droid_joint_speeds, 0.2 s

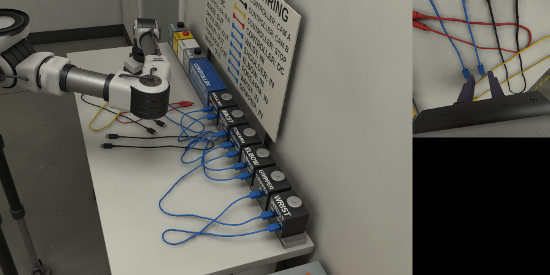R joints 38 86 -93 122 91 -80 -36, 594 200 863, -9 17 -98, -87 -50 -1, 30. Torso joints 635. Base. Camera 364 -1055 1696, 28 72 -64, 95 -31 6

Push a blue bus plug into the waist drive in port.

[-0.01, -0.02, -0.04, 0.00, -0.04, 0.02, 0.00, 0.73, 0.000, 0.000, 0.000, 0.00]
